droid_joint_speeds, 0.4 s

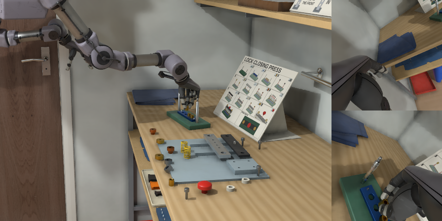R joints 30 -5 59 15 -54 -32, 641 -166 69, 3 2 -100, 88 47 4, 7, tips 15 36 124, 22 59 125, 5 58 125, -12 43 56, -28 41 51. L joints -34 33 137 11 -64 26, 321 341 175, 0 0 -100, -100 0 0, 96, tips 15 12 123, 26 -105 124, 5 -106 125, -16 -106 122, -40 -102 103. Torso joints 605. Base. Camera -332 -1855 589, 44 86 -27, 89 -46 1

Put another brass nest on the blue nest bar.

[0.05, -0.01, -0.14, -0.01, 0.10, -0.01, 1.00, 0.000, 0.000, 0.000, 0.000, 0.000, 0.000, 0.000, 0.000, 0.000, 0.000, 0.000, 0.000, 0.000, 0.000, 0.000, 0.00, 0.01, 0.00, 0.00, 0.00, 0.01, 0.00, 0.000, 0.000, 0.000, 0.000, 0.000, 0.000, 0.000, 0.000, 0.000, 0.000, 0.000, 0.000, 0.000, 0.000, 0.000, 0.000, 0.000, 0.000, 0.000]
